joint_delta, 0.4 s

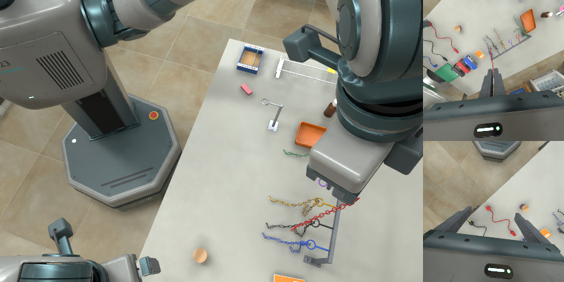R joints 103 4 -87 72 -79 98 -111, 640 63 177, 0 0 -100, 0 100 0, 128. L joints -35 141 54 69 113 -98 46, 652 436 426, 23 15 -96, -46 89 4, 5. Torso joints 508. Camera 678 240 797, -38 13 -92, 35 94 -1

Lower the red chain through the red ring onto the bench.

R500500500500500500500500 L574454485525475461465495
